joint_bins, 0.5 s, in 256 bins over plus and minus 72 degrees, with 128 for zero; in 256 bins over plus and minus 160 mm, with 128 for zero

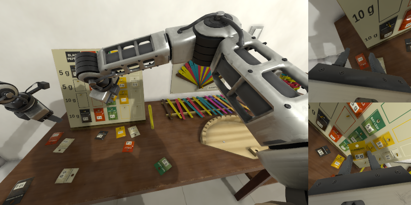R joints 119 11 -111 90 -107 77 32, 566 -35 206, 68 -17 -72, 51 -59 63, 45. L joints 87 41 -82 75 -105 65 -20, 644 234 117, 51 -13 -85, -73 -58 -35, 58. Torso joints 324. Base. Camera 122 -36 419, 77 -35 -53, -41 -91 0

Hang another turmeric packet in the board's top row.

129 133 128 130 99 131 202 96 120 123 129 109 134 137 179 135 130 128 128 128
